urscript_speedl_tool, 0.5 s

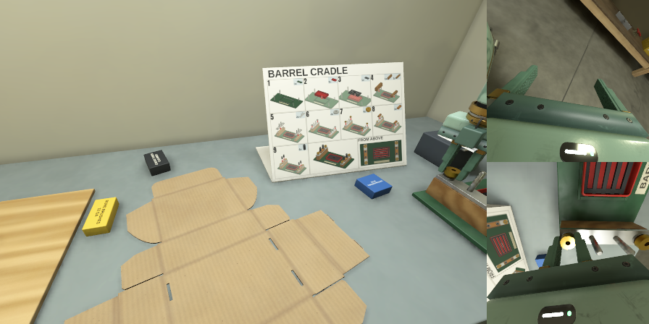R 477 300 404, 0 100 0, 46 0 -89, 25. L -285 854 -418, 29 51 -81, -82 -31 -48, 110. Base. Head -14 34. Camera 1237, 0 56 83, 100 0 0

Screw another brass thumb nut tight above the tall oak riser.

speedl(in_tool([0.001, 0.000, 0.000, -0.01, 0.00, 2.07]), a=5) # right
rq_move(210) # right
speedl(in_tool([0.000, 0.000, 0.000, 0.00, 0.00, 0.00]), a=5) # left
rq_move(0) # left
set_base([0.000, 0.000, 0.000])
set_head([0.00, 0.00])
